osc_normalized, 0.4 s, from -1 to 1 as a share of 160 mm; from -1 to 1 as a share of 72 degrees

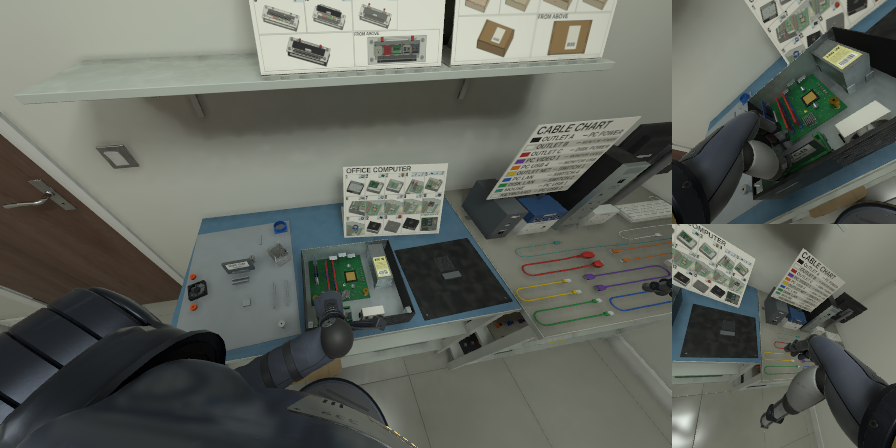R 410 -410 434, 0 0 -100, 100 0 0, 96, tips 15 -12 123, 21 106 124, 4 106 125, -13 107 122, -28 104 102. L 339 118 101, 4 3 -100, -86 -50 -5, 4, tips 15 -38 124, 24 -57 124, 7 -57 125, -10 -43 56, -22 -42 51. Base. Camera 122 28 788, 60 24 -76, 37 -93 0

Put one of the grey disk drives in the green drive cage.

[0.000, 0.000, 0.000, 0.000, 0.000, 0.000, -1.00, 0.000, 0.000, 0.000, 0.000, 0.000, 0.000, 0.000, 0.000, 0.000, 0.000, 0.000, 0.000, 0.000, 0.000, 0.000, -0.008, 0.002, -0.088, 0.000, 0.001, 0.008, 1.00, -0.004, 0.013, 0.007, 0.000, 0.000, 0.000, -0.004, -0.006, 0.005, 0.000, 0.000, 0.000, 0.000, 0.000, 0.000, 0.000, 0.000, 0.000]
